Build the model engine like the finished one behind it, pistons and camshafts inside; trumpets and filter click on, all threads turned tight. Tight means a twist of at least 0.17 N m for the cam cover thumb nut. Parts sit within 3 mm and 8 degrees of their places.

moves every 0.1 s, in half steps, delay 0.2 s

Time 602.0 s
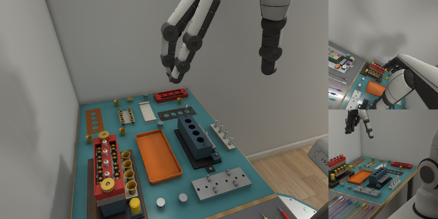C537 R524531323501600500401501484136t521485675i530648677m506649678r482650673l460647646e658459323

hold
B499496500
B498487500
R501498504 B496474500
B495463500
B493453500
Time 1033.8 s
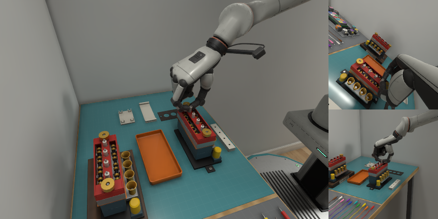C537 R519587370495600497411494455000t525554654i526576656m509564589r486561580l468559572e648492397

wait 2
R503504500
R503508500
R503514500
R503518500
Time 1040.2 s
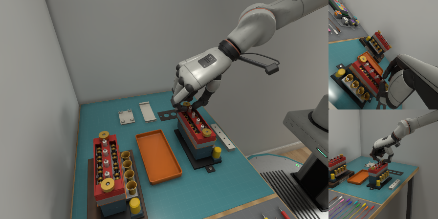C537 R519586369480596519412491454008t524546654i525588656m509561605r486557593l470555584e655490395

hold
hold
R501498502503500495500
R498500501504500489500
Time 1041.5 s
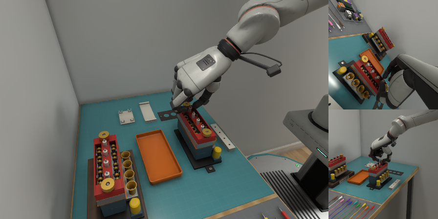C537 R519586369487595527411501454008t524546654i525587656m509561605r486557593l470555584e651491393

Rt500503500i501495500
Rt500503500i500495500
Ri500495500
Rt500503500i500495500
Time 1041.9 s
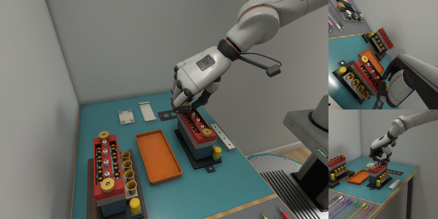C537 R519586369487595527411501454000t525550654i526581657m509561605r486557593l470555584e651491393

Rt500500499i500498499
Rt500505497i501495496m500500497r500500497l500501498
Rt501510495i502491494m500499495r500500496l501500496
Rt502511496i502490495r500500496l501501496
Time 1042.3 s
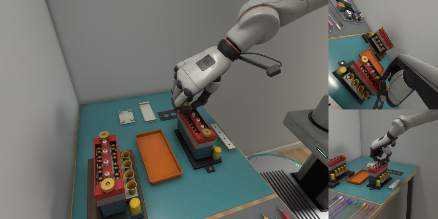C537 R519585369487595527411501454000t524551654i526578657m509561605r486557593l470555584e651491393

Rt502511496i502490495m500500495r500500496l501501496
Rm500500495r499500496l501501496
Rm500500496r499501496l500501497
Rm500500496r500501496l500501497
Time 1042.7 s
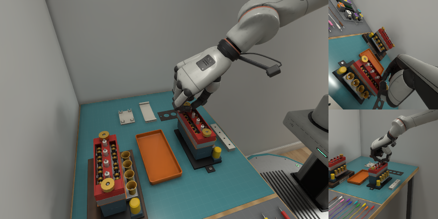C537 R519586369487595527411501454000t524553654i526577656m509561598r486557588l470557579e651491393

Rm500500496r500501496l500501497
R503498503494500499500
R502496506489500496500m500501497r499501497l500501497
R501496507486498496500
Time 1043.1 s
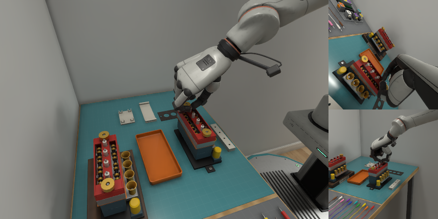C537 R519586369487596527411501454000t524553654i526577656m510561593r486558583l470558575e651491393

R501496507487500497500m500502498r500502498
R501496507487500497500
R499496506486500496500
R499498506485500497500
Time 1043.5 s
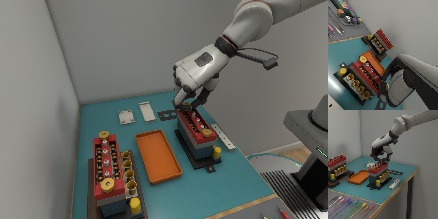C537 R520585369490598518411499454000t524553654i526577656m510563590r486560580l469559572e651491395

R501498507485500497500
R502498506487500497500
R499498506487500497500
R499498506486500496500
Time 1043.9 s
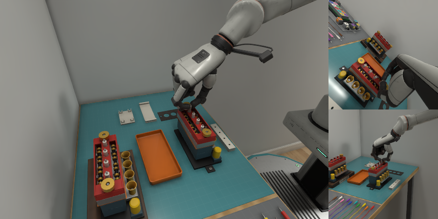C537 R519585370492599507411496454000t524553654i526577656m510563590r486560580l469559572e650492396

R501498504486500496500
R501498504
hold
hold
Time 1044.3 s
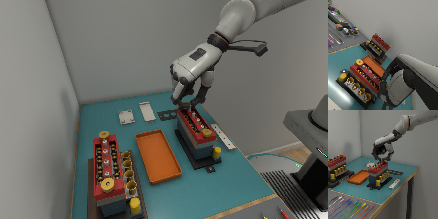C537 R519585370495600497411495454000t524553654i526577656m510563590r486560580l469559572e648492397

hold
R503498500504500502500
R504498499508500504500
R503502497
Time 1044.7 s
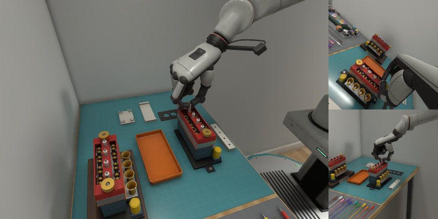C537 R519585370495600497411494454000t524553654i526577656m510563590r486560580l469559572e648492397

R502508499
R501510502
R501506502
R503498500
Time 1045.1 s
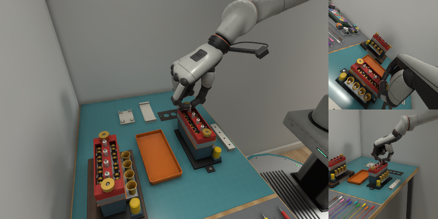C537 R519586370494600501411495454000t524553654i526577656m510563590r486560580l469559572e649492397

hold
hold
hold
hold
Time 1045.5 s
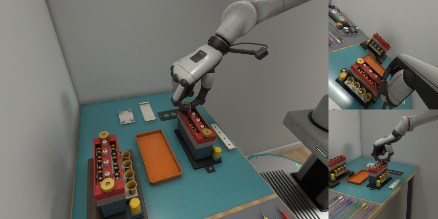C537 R519586370494600501411495454000t524553654i526577656m510563590r486560580l469559572e649492397

hold
Rt503514493i503487493r499501500
R503498503t504523487i504479487m500500501l500500501
R503500503t505526485i504476484m500501500
R501504502t505527485i503475484
R501508502l501500499
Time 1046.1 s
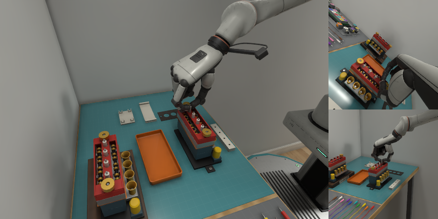C537 R519586370494600501411495454000t524553653i527577656m509563590r485561580l469559573e649492397

R501512502t506527484m500500499r500501499
R501514502
R503516500
R503520500
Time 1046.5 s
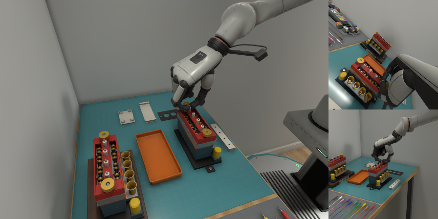C537 R519587370493600501411495454000t524553653i527577656m510564589r486561580l469559572e648492397

R501522502
R503522503
R504526502
R503530500t504527486i505474483
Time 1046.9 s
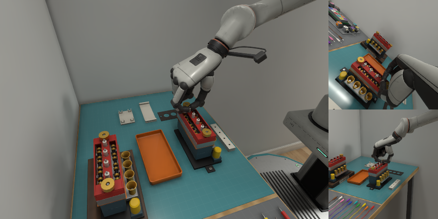C537 R519589370493600501411494454000t524553653i527577656m510564589r486561580l469559572e648492397

R503534500
R503538500
R503542500
R500500500
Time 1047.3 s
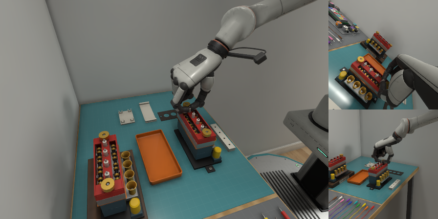C537 R519589370492600501411493454000t524553653i527577655m510564589r486561580l469559572e648492397

hold
hold
R501504502
hold
